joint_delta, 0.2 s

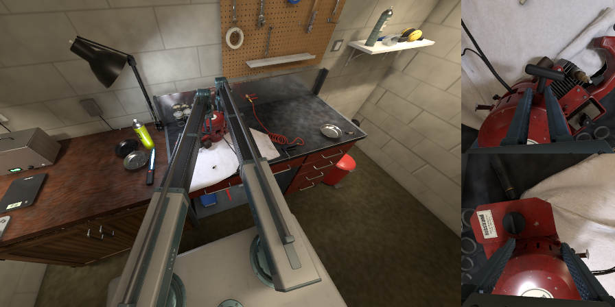R joints 6 236 236 0 -89 -111, 925 -266 156, 2 -1 -100, -96 -26 -1, 79. L joints -22 213 215 0 -91 10, 816 -138 157, -2 1 -100, 20 98 1, 20. Torso joints 807. Camera 37 -25 853, 60 -20 -77, -32 -95 0

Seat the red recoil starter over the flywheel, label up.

R498500500503499503501 L489502502501504602480
